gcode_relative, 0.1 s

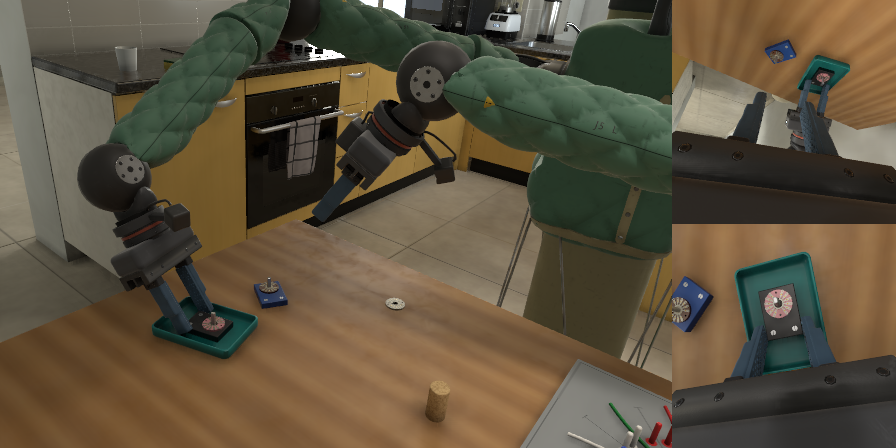R 911 -409 21, -10 51 -86, 98 20 0, 40. L 776 -286 178, 16 -53 -83, 97 26 1, 40. Camera 1317 59 455, -77 -47 -43, -55 83 6

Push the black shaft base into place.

T1 G91 G1 X0.0 Y0.0 Z0.0 A0.0 B0.0 C0.0 S54.6
